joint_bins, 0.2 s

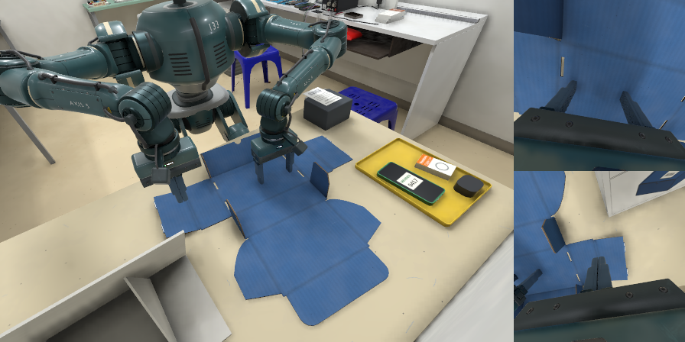R joints 107 38 -105 84 104 -86 44, 525 -211 112, 0 0 -100, -1 -100 0, 0. L joints 93 18 -101 86 93 -80 66, 484 44 15, 0 0 -100, -1 -100 0, 80. Torso joints 247. Base. Camera 942 -224 518, -67 31 -68, 47 88 -7

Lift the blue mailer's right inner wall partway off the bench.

127 154 125 155 120 132 130 0 128 128 128 128 128 128 128 186 128 128 128 128
